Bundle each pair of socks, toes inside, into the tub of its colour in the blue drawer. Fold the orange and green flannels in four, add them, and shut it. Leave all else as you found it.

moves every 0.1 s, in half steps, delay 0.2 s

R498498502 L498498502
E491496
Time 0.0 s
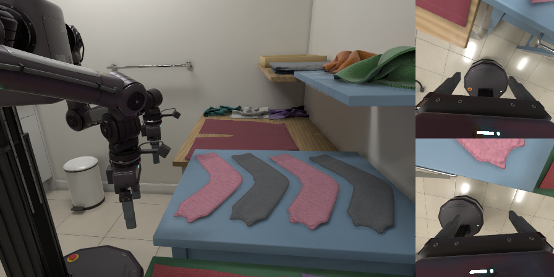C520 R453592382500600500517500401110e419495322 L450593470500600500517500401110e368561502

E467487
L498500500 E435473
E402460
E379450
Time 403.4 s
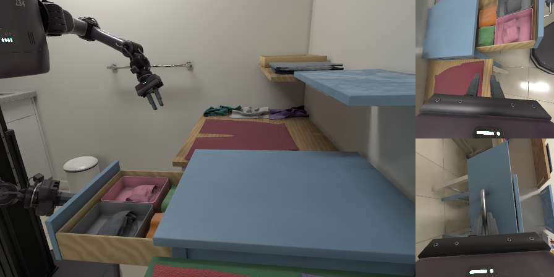C520 R396615432588535532538408495010e329536361 L447555513539579452414550511024e358471577

R560500491
R560500491
R558500491502500498497
R560500491
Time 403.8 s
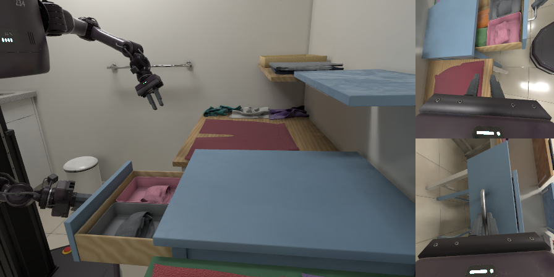C520 R410615430588535532538408495010e336536359 L447555513539579452414550511024e358471577

R558500491500500500500
R560500491
R560500491
R560500491
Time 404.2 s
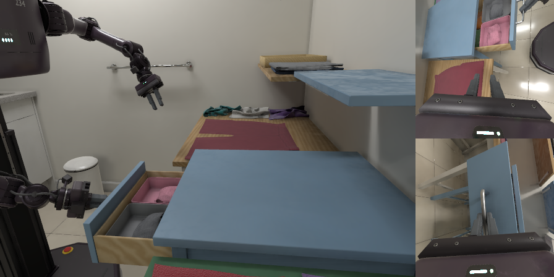C520 R423615428588534533538407495010e341536359 L447555513539579452414550511024e358471577

R560500491
R562500491e538502506
R562500491
R564500490
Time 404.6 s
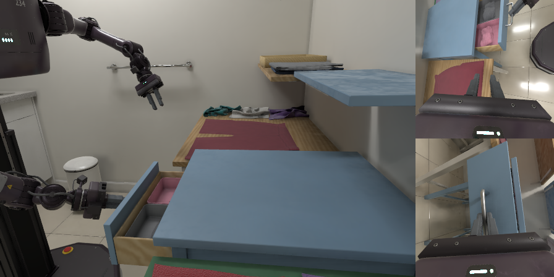C520 R436615427588534533538407495010e348537360 L447555513539579452414550511024e358471577

R562500491
R560500491
R556500491
R552500491
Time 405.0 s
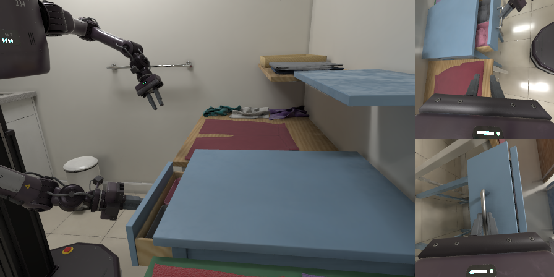C520 R450615425588534533538407495010e356537362 L447555513539579452414550511024e358471577

R548500491
R546500491
R542500494
R538500494
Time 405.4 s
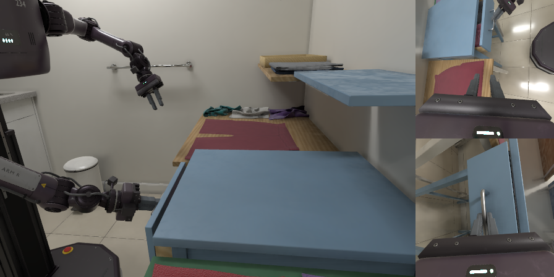C520 R462615423588534533538407495010e362537366 L447555513539579452414550511024e358471577

R534500494
R530500494
R524500495
R518500495
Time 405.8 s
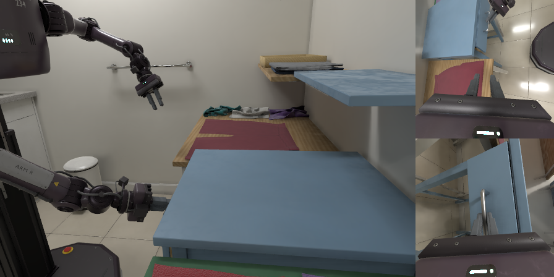C520 R471615422588534533538407495010e367536369 L447555513539579452414550511024e358471577

R510500497
R504500498
hold
R500500498500502500497
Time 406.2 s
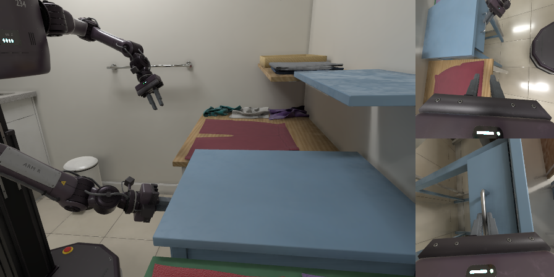C520 R475615421588534533538407495010e370536371 L448555513539579452414550511024e358471577

R500500498500502500497
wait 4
R500500498500500500497
R500500498500500500497
hold
hold
R500500498
R502500498
R508500498500502500497
R510500497500502500497
R512500497
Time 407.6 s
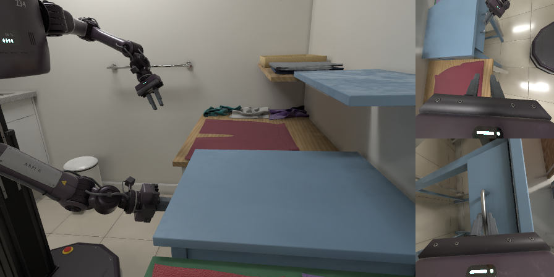C520 R476615421588534533538407495010e370536372 L447555513539579452414550511024e358471577

R512500497
R510500497
R508500498
R506500498
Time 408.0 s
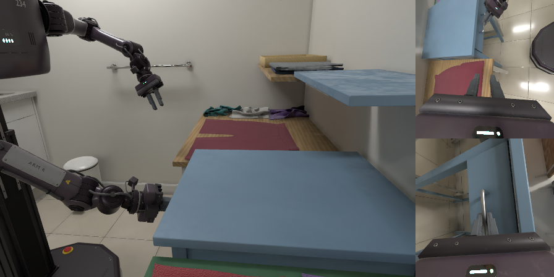C520 R478615421588534533538407495010e372535373 L447555513539579452414550511024e358471577

R506500498
hold
hold
R502500498500500500524
